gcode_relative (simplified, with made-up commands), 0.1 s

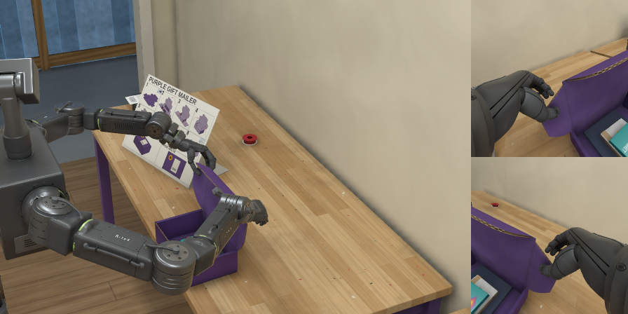R 617 -140 980, 2 51 -86, 98 15 11, 26, tips 13 22 103, 17 60 105, 4 63 105, -10 60 102, -23 62 92. L 611 149 981, 4 -51 -86, -99 12 -12, 26, tips 13 -23 104, 17 -59 105, 4 -63 105, -10 -60 102, -23 -62 92. Base. Camera -128 -1585 2118, 38 78 -50, 90 -44 0

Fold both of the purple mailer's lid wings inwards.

T1 G91 G1 X-2.4 Y-0.9 Z-2.0 A2.5 B-0.1 C-1.8 S4.2
T1 M100 (thumb) 0.4 2.7 -1.1
T1 M100 (index) 0.0 -1.5 -0.5
T1 M100 (middle) 0.0 -1.1 -0.4
T2 G91 G1 X-2.9 Y1.4 Z-1.7 A-2.9 B0.0 C1.8 S4.7
T2 M100 (thumb) 0.5 -3.0 -0.8
T2 M100 (index) 0.1 1.9 0.1
